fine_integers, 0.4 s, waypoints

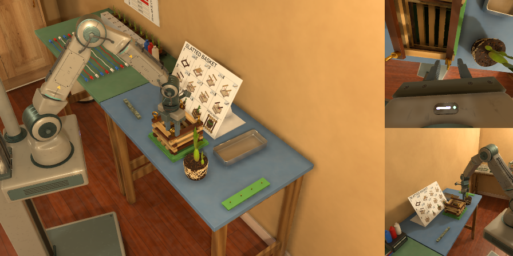R 541 -12 149, 0 0 -100, 51 -86 -1, 42. Base. Camera 245 -1259 1298, 22 71 -66, 95 -31 -2
54101,-1195,14926,-30263,-8234,28,4243,0,0,0

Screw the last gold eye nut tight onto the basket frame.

54114,-1089,14942,-22845,-21511,60,4243,1,-1,4
